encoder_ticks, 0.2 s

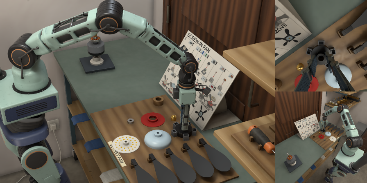R joints 41 59 16 74 -19 49 6, 549 -312 62, 0 0 -100, -44 -90 0, 29. Torso joints 436. Base. Camera -299 -1432 1122, 41 73 -54, 87 -49 -1
2510,2720,2233,2895,1835,2604,2119,29,436,0,0,2048

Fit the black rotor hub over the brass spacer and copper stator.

2511,2715,2234,2897,1837,2608,2118,0,436,0,0,2048
